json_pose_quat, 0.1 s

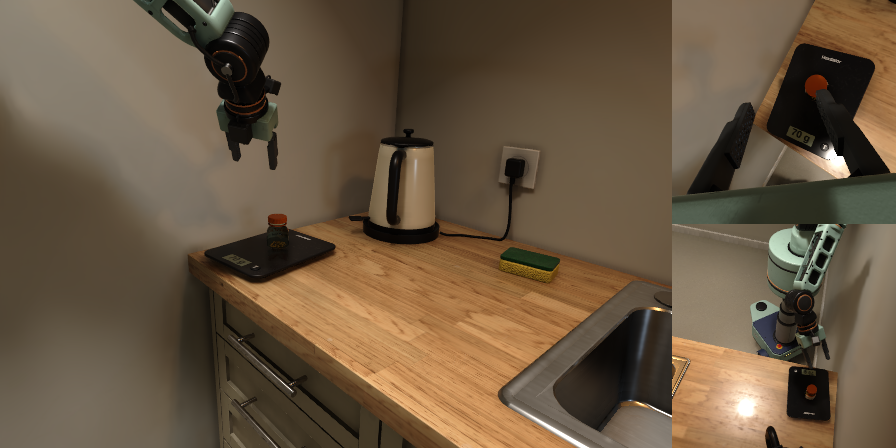R 637 -388 198, 62 7 -78, -10 -98 -17, 60. Camera -152 -588 338, 95 6 -31, 7 -100 3
{"arm": {"position": [0.637, -0.388, 0.198], "rotation": [0.065, -0.940, 0.077, -0.325], "gripper": 0.060}}

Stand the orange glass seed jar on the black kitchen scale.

{"done": true}
